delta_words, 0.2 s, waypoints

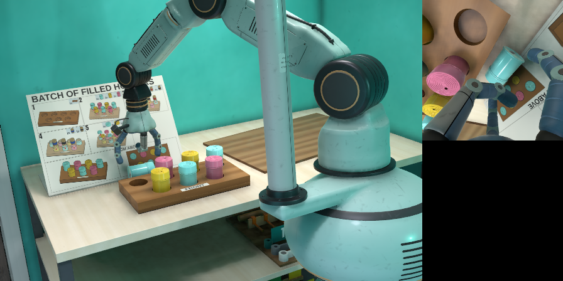R -225 527 1393, 0 100 0, -42 0 91, 89, tips 0 27 106, 56 32 147, -56 33 146. Base. Camera 602, -2 33 95, 100 5 0

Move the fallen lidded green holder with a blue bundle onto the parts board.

R down 16 tipaway 0 open 1t500500498i500500500m500500500 B500500500
